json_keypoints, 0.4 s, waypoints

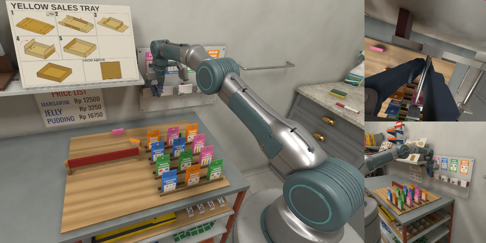R 838 39 1007, 15 -1 -99, -16 -99 -2, 3. Base. Camera -40 434 1507, 69 -44 -57, -49 -87 7
{"arm": {"points": [819.2, 40.0, 1125.6, 839.6, 50.5, 1007.2, 836.0, 27.9, 1006.8]}, "base": [0.0, 0.0, 0.000]}

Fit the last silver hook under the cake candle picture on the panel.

{"arm": {"points": [820.2, 39.6, 1110.5, 840.5, 48.7, 992.1, 837.3, 28.9, 991.7]}}
